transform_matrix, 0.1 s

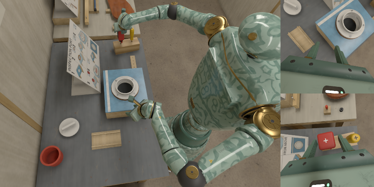R 481 -612 196, 11 -56 -82, -98 -18 -1, 68. L 475 0 212, 36 -43 -83, -77 -63 -1, 50. Base. Camera 547 392 1091, -13 -48 -87, -99 14 7
right matrix: 0.144 -0.983 0.111 0.481 -0.805 -0.181 -0.565 -0.612 0.576 -0.008 -0.818 0.196; gripper: 0.068
left matrix: 0.521 -0.774 0.360 0.475 -0.646 -0.634 -0.425 0.000 0.557 -0.011 -0.830 0.212; gripper: 0.050
base: 0.000 0.000 0.000

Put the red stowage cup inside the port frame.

right matrix: 0.146 -0.983 0.111 0.480 -0.805 -0.183 -0.564 -0.612 0.575 -0.007 -0.818 0.216
